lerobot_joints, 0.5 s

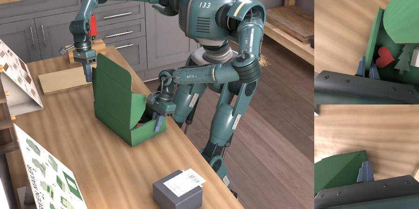R joints 98 39 -103 83 -75 68 -135, 554 -164 956, 10 28 -96, -5 -96 -28, 0. L joints 85 40 -108 108 59 -64 75, 481 146 838, 34 -3 -94, -7 -100 1, 9. Torso joints 385. Base. Camera 1399 1190 1877, -55 -62 -56, -73 68 -2
{"right_j1.pos": 97.5, "right_j2.pos": 39.1, "right_j3.pos": -102.6, "right_j4.pos": 83.1, "right_j5.pos": -75.0, "right_j6.pos": 67.9, "right_j7.pos": -135.5, "right_grip.pos": 0, "left_j1.pos": 85.2, "left_j2.pos": 39.9, "left_j3.pos": -108.1, "left_j4.pos": 108.4, "left_j5.pos": 58.9, "left_j6.pos": -64.3, "left_j7.pos": 75.0, "left_grip.pos": 8, "t1.pos": 385.0, "forward.pos": 0.0, "left.pos": 0.0, "turn_left.pos": 0.0}

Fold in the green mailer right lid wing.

{"right_j1.pos": 101.1, "right_j2.pos": 36.9, "right_j3.pos": -107.4, "right_j4.pos": 103.5, "right_j5.pos": -101.5, "right_j6.pos": 56.9, "right_j7.pos": -104.9, "right_grip.pos": 0, "left_j1.pos": 85.1, "left_j2.pos": 39.7, "left_j3.pos": -108.0, "left_j4.pos": 108.3, "left_j5.pos": 58.9, "left_j6.pos": -64.4, "left_j7.pos": 75.3, "left_grip.pos": 6, "t1.pos": 385.0, "forward.pos": 0.0, "left.pos": 0.2, "turn_left.pos": 0.0}
